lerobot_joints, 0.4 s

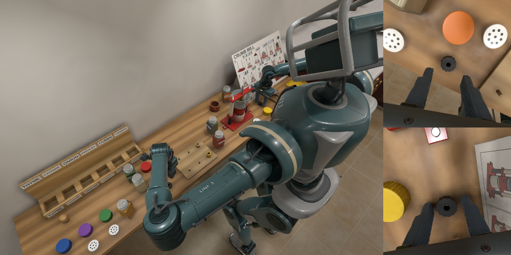R joints 66 65 -92 107 -107 71 -44, 397 -314 16, 0 0 -100, 100 0 0, 41. L joints 86 88 -109 119 -102 71 49, 325 404 69, 0 1 -100, 27 -96 -1, 41. Torso joints 414. Base. Camera -94 574 905, 52 -39 -76, -64 -77 -4
{"right_j1.pos": 66.2, "right_j2.pos": 64.9, "right_j3.pos": -91.9, "right_j4.pos": 107.3, "right_j5.pos": -107.2, "right_j6.pos": 70.9, "right_j7.pos": -44.3, "right_grip.pos": 38, "left_j1.pos": 86.3, "left_j2.pos": 88.2, "left_j3.pos": -108.8, "left_j4.pos": 119.0, "left_j5.pos": -101.6, "left_j6.pos": 70.8, "left_j7.pos": 48.6, "left_grip.pos": 37, "t1.pos": 413.9, "forward.pos": 0.0, "left.pos": 0.0, "turn_left.pos": 0.0}

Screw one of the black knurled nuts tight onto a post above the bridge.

{"right_j1.pos": 65.9, "right_j2.pos": 64.8, "right_j3.pos": -92.0, "right_j4.pos": 107.1, "right_j5.pos": -107.4, "right_j6.pos": 70.6, "right_j7.pos": -44.3, "right_grip.pos": 16, "left_j1.pos": 86.3, "left_j2.pos": 88.2, "left_j3.pos": -108.9, "left_j4.pos": 118.9, "left_j5.pos": -101.6, "left_j6.pos": 70.8, "left_j7.pos": 48.6, "left_grip.pos": 37, "t1.pos": 413.9, "forward.pos": 0.0, "left.pos": 0.2, "turn_left.pos": 0.0}
